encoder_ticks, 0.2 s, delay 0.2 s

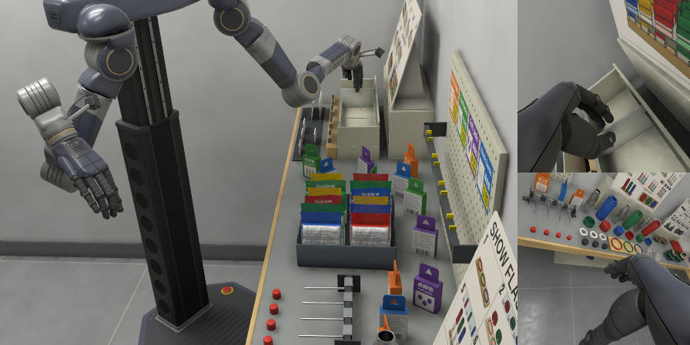R joints 104 37 -41 120 62 -109 -22, 291 -445 1109, 0 -1 -100, 100 0 0, 96, tips 15 -12 123, 21 106 124, 4 106 125, -13 107 122, -28 104 102. L joints 43 40 54 71 -50 -57 31, 152 746 930, -2 10 -99, 48 -87 -10, 11, tips 15 -34 124, 24 -60 125, 6 -60 125, -10 -40 62, -21 -39 57. Torso joints 696. Base. Camera 1258 -972 1708, -61 63 -48, 75 65 -9
3228,2474,1578,3411,2750,809,1800,96,15,-12,123,21,106,124,4,106,125,-13,107,122,-28,104,102,2538,2499,2662,2852,1476,1399,2401,11,15,-34,124,24,-60,125,6,-60,125,-10,-40,62,-21,-39,57,696,0,0,2048

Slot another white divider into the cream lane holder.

3229,2473,1579,3412,2751,808,1799,96,15,-12,123,21,106,124,4,106,125,-13,107,122,-28,104,102,2543,2509,2671,2939,1563,1358,2229,11,15,-34,124,24,-60,125,6,-60,125,-10,-40,66,-21,-39,59,696,0,0,2048
